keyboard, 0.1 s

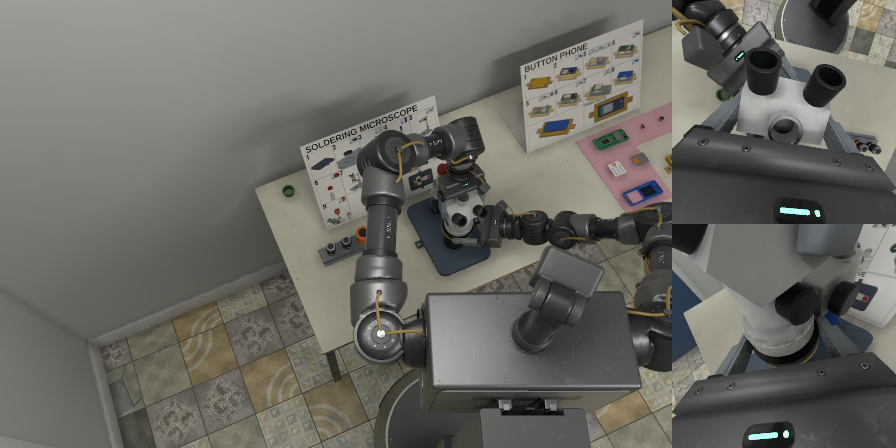R 262 1582 745, -89 38 24, 25 -2 97, 87. L 256 1476 748, 12 95 -30, -93 0 -37, 98. Base. Camera 1704, -5 90 43, 100 6 0

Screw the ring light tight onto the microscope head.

R> e2 z11 L> x13
